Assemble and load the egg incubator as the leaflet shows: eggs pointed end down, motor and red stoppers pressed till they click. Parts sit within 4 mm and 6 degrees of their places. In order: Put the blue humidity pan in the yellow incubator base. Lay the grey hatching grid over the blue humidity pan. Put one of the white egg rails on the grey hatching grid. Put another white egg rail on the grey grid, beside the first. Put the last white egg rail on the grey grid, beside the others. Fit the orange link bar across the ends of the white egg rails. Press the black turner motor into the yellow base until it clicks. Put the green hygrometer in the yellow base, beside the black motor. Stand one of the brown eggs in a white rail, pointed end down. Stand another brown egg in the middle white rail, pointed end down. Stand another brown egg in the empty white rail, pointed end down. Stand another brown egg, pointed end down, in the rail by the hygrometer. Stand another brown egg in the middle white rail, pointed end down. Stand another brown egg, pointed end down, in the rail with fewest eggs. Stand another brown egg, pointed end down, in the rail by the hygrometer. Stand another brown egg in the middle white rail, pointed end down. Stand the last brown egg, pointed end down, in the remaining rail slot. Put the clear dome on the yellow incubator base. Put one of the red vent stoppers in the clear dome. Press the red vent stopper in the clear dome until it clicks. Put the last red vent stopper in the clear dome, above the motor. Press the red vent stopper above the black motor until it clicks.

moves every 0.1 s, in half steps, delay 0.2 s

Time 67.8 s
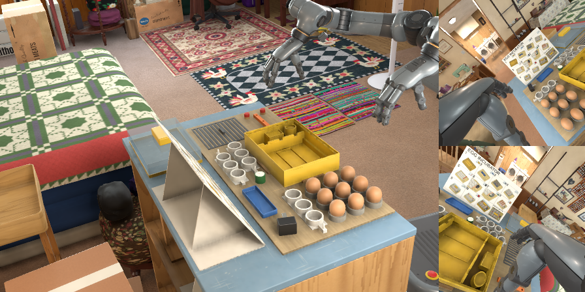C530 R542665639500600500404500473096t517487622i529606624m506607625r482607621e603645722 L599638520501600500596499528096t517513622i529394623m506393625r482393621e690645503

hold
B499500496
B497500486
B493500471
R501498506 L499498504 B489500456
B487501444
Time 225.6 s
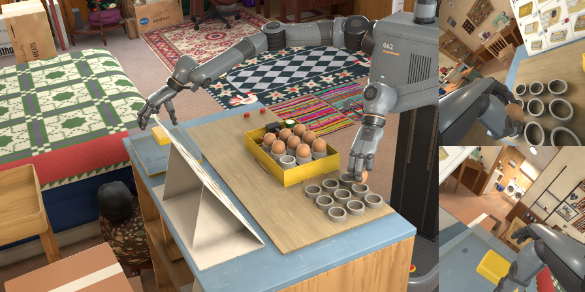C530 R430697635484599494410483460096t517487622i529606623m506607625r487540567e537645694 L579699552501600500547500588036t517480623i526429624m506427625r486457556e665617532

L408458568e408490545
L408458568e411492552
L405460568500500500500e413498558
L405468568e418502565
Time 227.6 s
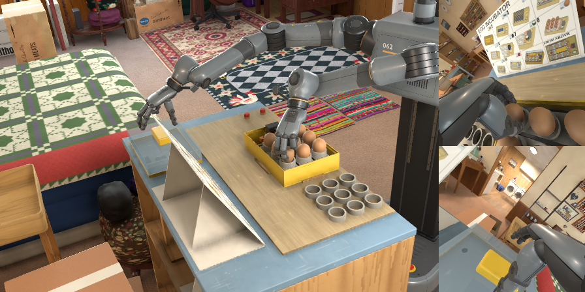C530 R430697635484599494410483460096t517487622i529606623m506607625r487540567e537645694 L537703583502600501547498588036t517480624i526429624m506427625r486457556e622625559

Lt500501500i500499500m500499500
Lt500502500i500498500m500498500
L501500498t500502500i500497500m500498500
Lt500505500i501494500m500494500r500501502
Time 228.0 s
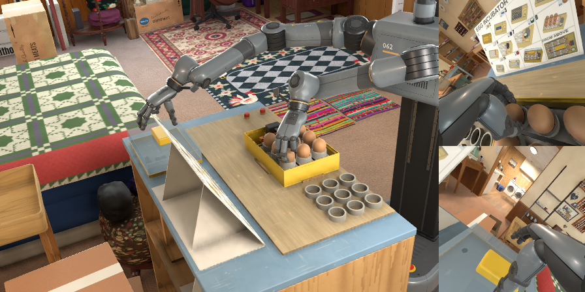C530 R430697635484599494410483460096t517487622i529606623m506607625r487540567e537645694 L537703583502600502548498588039t517482624i526428624m506426625r486457556e622625559

Li501494500r500501505
Lt500503500r500503506
Lr500502506
Rt500504501i499491502m500497500 L500494500i500499500r500501505
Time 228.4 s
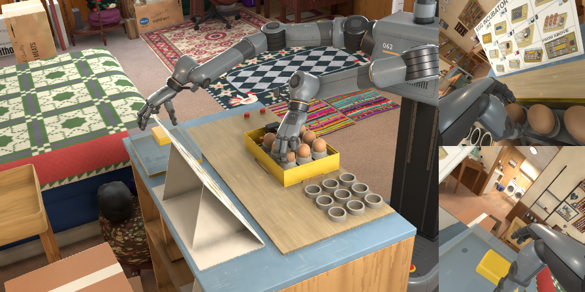C530 R430697635484599494410483460096t517487622i529606623m506607625r487540567e537645694 L537703583502600502548498588050t517487624i526421624m506420625r487459561e623625558

R498498499t500509502i499485502m500491500 L500478500i500499500r500500504
Rt500511501i498484501m500488500 L501462498
Rt499512501i499488500m500488500 L505450491502506501500
Rt499512500i500496500m500488500 L511450476500518503500r500500501
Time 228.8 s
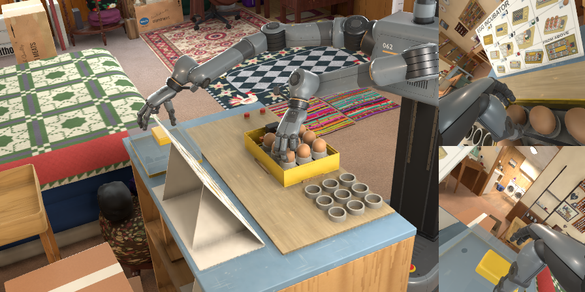C530 R430697635484599494410483460084t517495624i528592625m506599625r487540567e537645693 L537699583502600502548498588051t517487624i527420624m506420625r487460566e623624558

Rt500505500m500498500 L520468452499534502500e554472448
Rt500504500i500496500m500498500r500500499 L528490436499546502500e568482437
Rt500502500i500497500m500497500r500500501 L533500429500550500500e579492432
Rt500504500m500495500r500500501 L535504431500552500500e578500440
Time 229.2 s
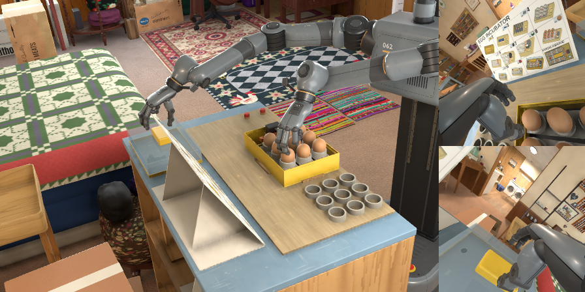C530 R430697635484599494410483460068t517505624i527588625m506591625r487540566e537645693 L540692574501600501567499575051t517487624i527420624m506420625r487460567e634618548

Rm500495500r500500501 L532508431499552502500e581502447
Rt500503500i500498500m500499500r500500499 L532514431500552503500
Rt500499500i500500499m500499500r500500499 L532516431502550501500
Rt500500499i500501500 L529516434500546500500
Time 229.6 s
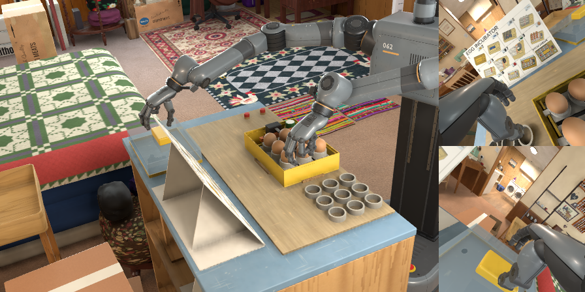C530 R430697635484599494410483460061t517508624i527585625m506586625r487540567e537645693 L547694559500600500590499544051t517487624i527420624m506420625r487460567e651619536

Rt500501500i500501500m500499500 L523512449500536500500
R500500500t500501500 L513506467499524502500
L508502483500512500500
hold
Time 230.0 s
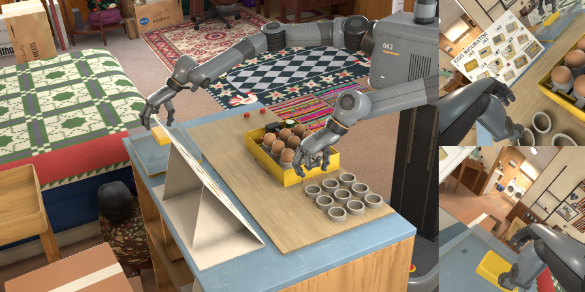C530 R430696635484599494410483460060t517509623i527585625m506585625r487540566e537645693 L552697548500600500599500517051t517487624i527420624m506420625r487460567e661621531

L500500500500500500500
hold
L500500500
R502502501
R503512505
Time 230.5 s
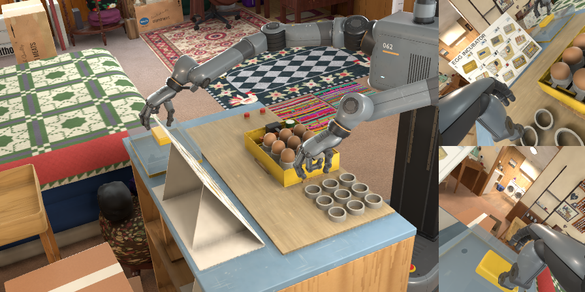C530 R430697635484599494410483460060t517509624i527585625m506585625r487540566e537645693 L552697547500600500599500516051t517487624i527420624m506420625r487460567e661621531

R505524509501498498500
R504536508
R503538505t500504500i500496500m500496500
R503534502t500505500i500495500m500495500
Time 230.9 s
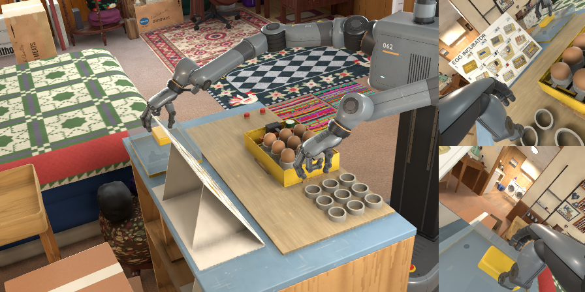C530 R430701637485599494410484459060t517509624i527585625m506585625r487540566e537647694 L552697547500600500599500516051t517487624i527420624m506420625r487460567e661621531

R502524501i500495500m500495500
R500512500t500504500i500495500m500495500
Rt500504500i500495500m500495500
Rt500504500i500495500m500495500
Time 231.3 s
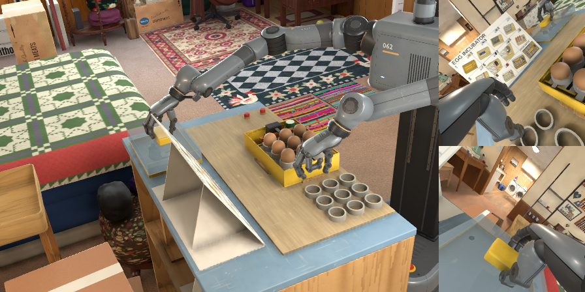C530 R431707637485599494410484459050t517513624i527580625m506580625r487540566e537649694 L552697547500600500599500516051t517487624i527420624m506420625r487460567e661621531

Rt500499500i500495500m500495500
Rt500506500i500497500m500497499
Rt501517498i499493499m500493498r500500497
R502500501t502527494i499489498m500489496
Rt502527494i499488498r500500497
R500494500t502528493i499486497m500486496r500500497
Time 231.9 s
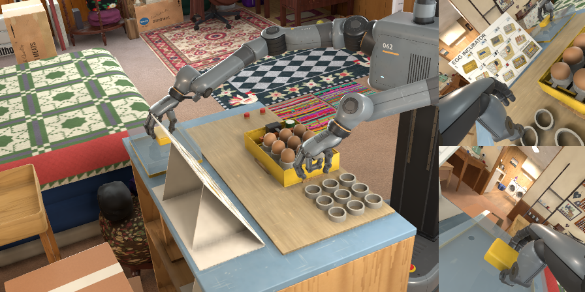C530 R431707637485599494410484459044t517515624i526576625m506576625r487540565e537649694 L552697547500600500599500516051t517487624i527420624m506420625r487460567e661621531

R500480500t502527494r500500497
R500462500
R502438501r500500497
R503428500
